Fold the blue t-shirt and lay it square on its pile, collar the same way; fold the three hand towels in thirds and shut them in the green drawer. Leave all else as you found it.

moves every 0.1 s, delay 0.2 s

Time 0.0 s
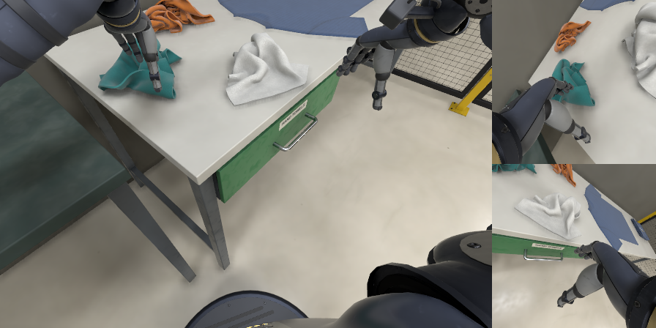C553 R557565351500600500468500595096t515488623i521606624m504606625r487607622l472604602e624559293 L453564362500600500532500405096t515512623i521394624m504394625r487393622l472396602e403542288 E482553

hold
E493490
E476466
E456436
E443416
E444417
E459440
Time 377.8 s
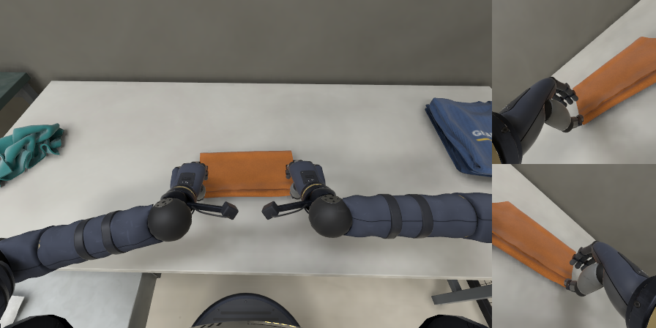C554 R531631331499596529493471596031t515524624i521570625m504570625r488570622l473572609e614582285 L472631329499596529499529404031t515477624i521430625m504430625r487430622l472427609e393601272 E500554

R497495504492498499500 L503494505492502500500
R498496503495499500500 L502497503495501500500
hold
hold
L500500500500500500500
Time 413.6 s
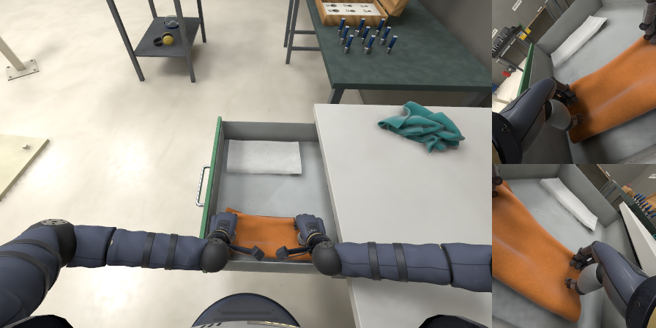C554 R544682315501600509497491600026t515526625i521567625m504567625r487568622l473570610e614598270 L489680315501600508490508401026t515474624i521433626m504432626r487432621l472431609e410607282 E500554

R500503501 L500501501
Ri500501500 L500501500
Rm500501501 L500501500
L500501500
Ri500502500
hold
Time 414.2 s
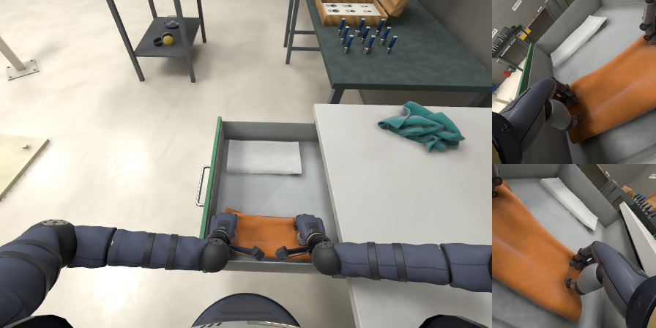C554 R544683315501600509497491600026t515526624i521566626m504567625r487568621l473570610e614598270 L489681315501600508490508401026t515474624i521433626m504432626r487432621l472431609e410607282 E500554

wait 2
R500502501t501491500i500511500m500510501r500509500l500508500 L500501501t500508500i500492500m500493500r500492500l500492500
R500502503t501481499i500522499m500521500r501520500l500516500 Lt500516500i500484500m500484500r500487500l500484500
R500502504t501469499i500533498m500531499r501530499l500518499 L500501501t500523500i500477500m500480500r500481501l499478499
R500502504t502460497i500538495m500537496r501523499l500519496 Lt500526500i500474500m500476500r500475500l500477495
R501502503t502460493i499530494m500535493r500516499l500515495 L500501501t500526498i500478499m500478499l500483494
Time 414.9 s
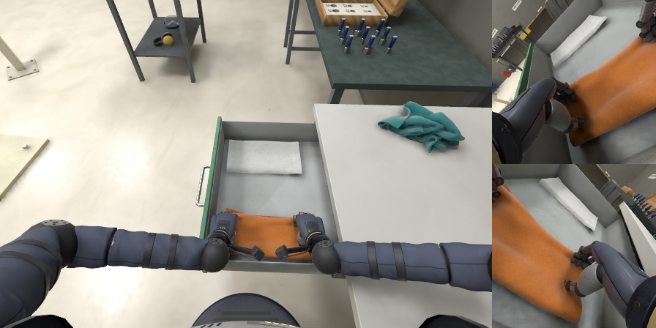C554 R544683316501600509497491600047t515519624i521581625m504580626r488581622l472582610e614598270 L489681315501600508490508401046t515483625i521422626m504422626r487423622l472419609e410607282 E500554

R501502503t501470491i500506500m500512499r499508500l500510496 Lt501523495r500486499
R501502503i500494503m500496502r499505501l500507497 L500501501t501515495m500492499r500492499
R500501504t499495497i501490504m500489504 Lm500498500r500495500
R500501504t499503501i500495502 L500500501t499500500
R500501504t498508504m500497501 L500500501t499494503
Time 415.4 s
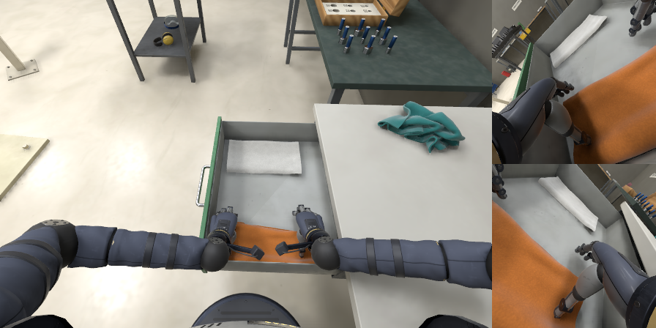C554 R544683318501600509497491600096t517472616i521606624m504607624r487604622l472602604e613598271 L489682316501600508490508401096t516517620i521396625m504396625r487396621l472398603e410607282 E500554

R500501503t498511505 Lt499492503
R500500502t499513505
Rt499513505 L500501501t500496501
Rt499513504 Lt500498501
Rt500513504
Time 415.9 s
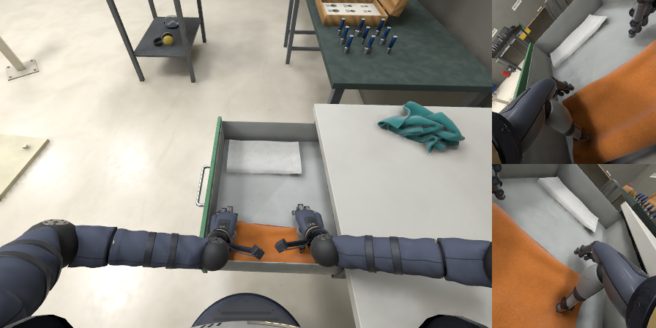C554 R544683319501600509496492600096t515482621i521604625m504604625r487604622l473601604e613598271 L489682316501600508490508401096t515510623i521396625m504396625r487396622l472398603e410607282 E500554

Rt500513504 L500500500
Rt501512503
Lt499499500
Rt501509502
Lt499500500
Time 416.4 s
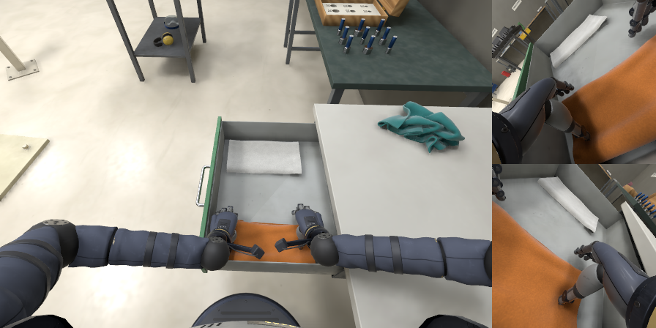C554 R544683319501600508497492600096t515492624i521604625m504604625r487604622l473601604e613598272 L489682316501600508490508401096t515509624i521396625m504396625r487396622l472398603e410607283 E500554

Rt501506501
R502503504 L500501504
R502502509t501505501 L501501509
R501502512t501504500 L501501512
R501502512t501502500 L500501512t499500500
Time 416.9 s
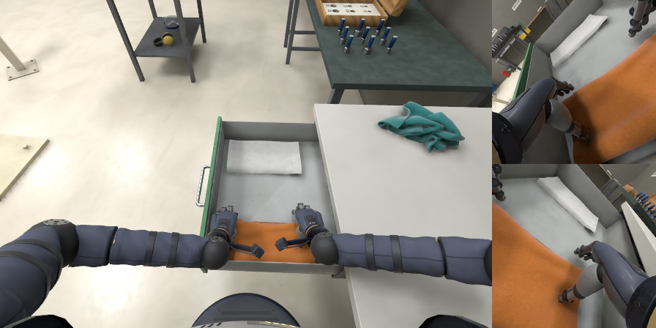C554 R544683320501600508496492600095t515494624i521604625m504604625r487604622l473601604e613598272 L489682317501600508490508401096t515510624i521396625m504396625r487396622l472398603e410607283 E500554

R502502511t501501499 L501500512
R501501511t500500499 L501500511
R501501512t500501500 L501500511t500499500
R501501512 L500501511
R501501511t499502501 L500501511
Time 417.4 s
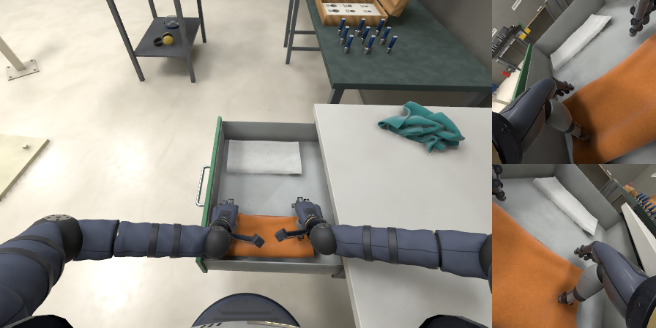C554 R544683326501600508496492600096t516493623i521604625m504604625r487604622l473601604e612598274 L489682323501600508490508401096t514511623i521396625m504396625r487396622l472398603e411606285 E500554

R501501511 L501500511
R501501511 L501500512
R501502511 L500501512t500498500
R501502512 L500501511
R501501512 L500501511t500498500
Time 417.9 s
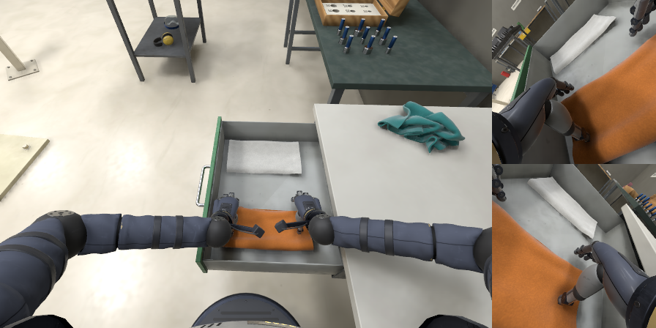C554 R544683332501600508497492600096t515491623i521604625m504604625r487604622l473601604e611597276 L490682330501600508490508401096t515511623i521396625m504396625r487396622l472398603e413605286 E500554

R500501508 L501500507t500497500
L500500503t500496501
hold
Rt500503500
hold
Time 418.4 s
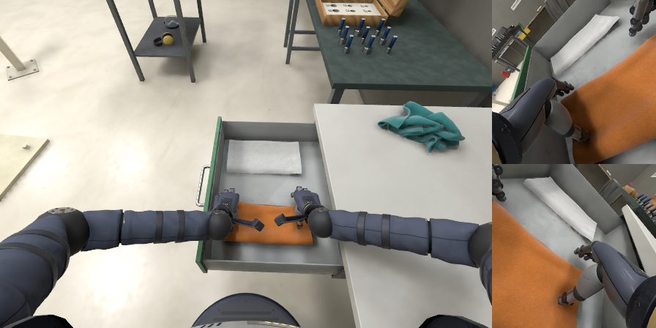C554 R544683336501600508497492600096t515491623i521604625m504604625r487604622l473601604e609597278 L490682333501600508490508401096t515508623i521396625m504396625r487396622l472398603e414605287 E500554

hold
Lt500499500
hold
R501498500t500502501 L500498500
R501493500500500500500 L500493500
R500488499499500501500t500502501 L500488499499501500500
R500484498498501501500t500501500 L501485498498501501500t500501500
